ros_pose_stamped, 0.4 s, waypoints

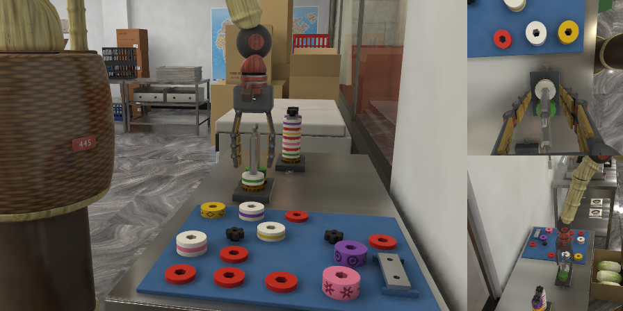R 449 304 98, 0 0 -100, -93 -37 0, 65. Base. Camera 935 -570 361, -51 82 -25, 85 53 0
pose: {position: {x: 0.4495, y: 0.3039, z: 0.0978}, orientation: {x: -0.826, y: 0.563, z: -0.001, w: 0.002}}
gripper: {position: 0.0652}
base: {forward: 0.0000, left: 0.0000, turn_left: 0.000}

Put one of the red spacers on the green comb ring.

pose: {position: {x: 0.4530, y: 0.2934, z: 0.1944}, orientation: {x: -0.826, y: 0.563, z: -0.001, w: 0.001}}
base: {forward: 0.0000, left: -0.0001, turn_left: 0.000}
